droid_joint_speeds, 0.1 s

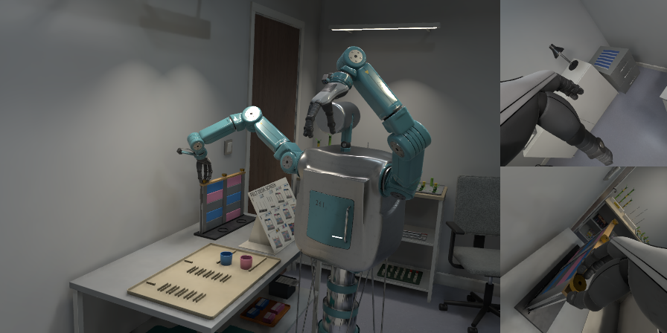R joints 14 126 -49 85 104 -86 132, 155 -714 283, -1 0 -100, -93 -36 1, 35, tips 15 22 124, 22 71 125, 4 72 126. L joints 131 26 -63 70 79 -115 42, 479 184 624, 0 0 -100, -100 0 0, 96, tips 15 12 123, 21 -106 124, 4 -106 125. Torso joints 348. Base. Camera 1499 912 750, -70 -69 -18, -70 71 4

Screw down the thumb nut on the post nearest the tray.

[0.77, 0.49, -0.68, 1.03, -0.96, 1.25, -1.19, 0.63, 0.000, 0.000, 0.000, 0.000, 0.000, 0.000, 0.000, 0.000, 0.000, 0.00, 0.00, 0.00, 0.00, 0.00, 0.00, 0.00, 0.00, 0.000, 0.000, 0.000, 0.000, 0.000, 0.000, 0.000, 0.000, 0.000, 0.000, 0.000, 0.000, 0.00]
